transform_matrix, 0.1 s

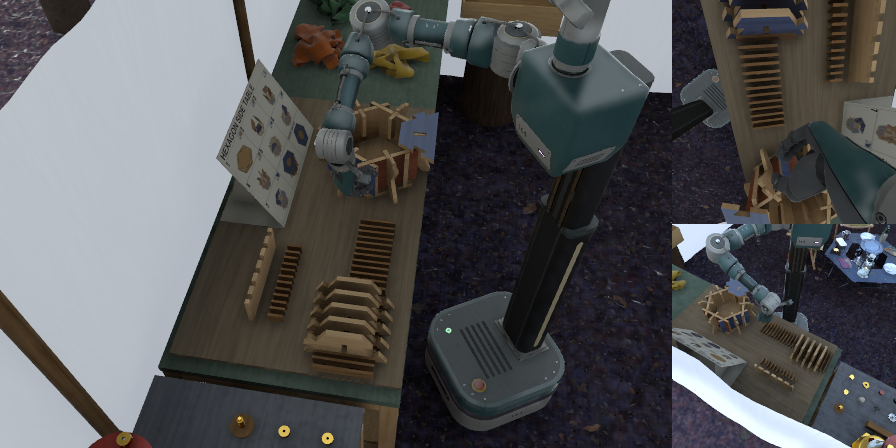R 386 -217 1023, -80 -28 -53, 54 5 -84, 21, tips 15 29 124, 24 65 126, 6 65 125, -10 40 66, -21 40 59. Base. Camera 802 784 2191, -19 -60 -78, -94 35 -4
matrix: -0.262 0.542 -0.798 0.386 0.959 0.053 -0.279 -0.217 -0.109 -0.838 -0.534 1.023; gripper: 0.021; thumb: 0.015 0.029 0.124; index: 0.024 0.065 0.126; middle: 0.006 0.065 0.125; ring: -0.010 0.040 0.066; little: -0.021 0.040 0.059
base: 0.000 0.000 0.000

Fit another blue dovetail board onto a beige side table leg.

matrix: -0.398 0.662 -0.635 0.424 0.908 0.186 -0.376 -0.164 -0.131 -0.726 -0.675 1.023; thumb: 0.015 0.028 0.124; index: 0.024 0.064 0.125; middle: 0.006 0.064 0.125
